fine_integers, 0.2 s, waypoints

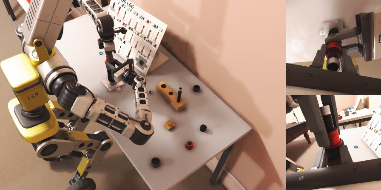R 333 3 161, -18 98 0, 98 18 0, 25. L 333 -1 193, 0 1 -100, -32 -95 0, 33. Base. Camera -117 -929 1186, 35 51 -78, 82 -57 0
33279,335,16095,-10757,-12859,-10742,2512,33318,-62,19311,-30942,5107,67,3259,0,0,0

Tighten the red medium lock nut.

33360,280,16078,-10732,-12908,-10744,0,33391,-73,19348,-27688,14800,18,4259,2,-2,-1
